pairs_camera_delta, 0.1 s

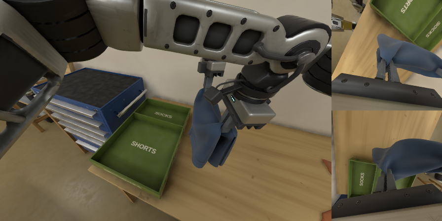R 169 -81 463, 1 85 53, 9 52 -85, 4. L 167 45 315, 0 66 76, -1 -76 66, 8. Base. Head 0 40. Camera 1367, 0 -76 -65

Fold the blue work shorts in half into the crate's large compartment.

R: position x=+0 y=+0 z=+0 rotation rx=+0.0 ry=-0.1 rz=+0.0 grip=-4 | L: position x=+0 y=+0 z=+0 grip=-2 | base forward=+0 left=+0 turn_left=+1.5
